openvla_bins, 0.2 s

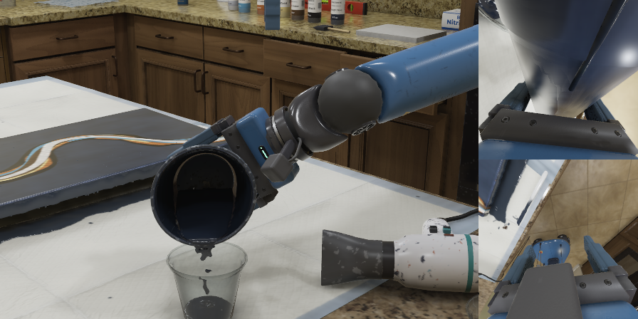R 67 -286 1492, 1 94 33, 2 -33 94, 94. L -52 35 932, -82 46 34, -52 -85 -9, 87. Camera 450, -1 -94 -33

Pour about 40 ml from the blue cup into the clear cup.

128 128 128 128 128 128 255 129 125 126 134 128 129 229
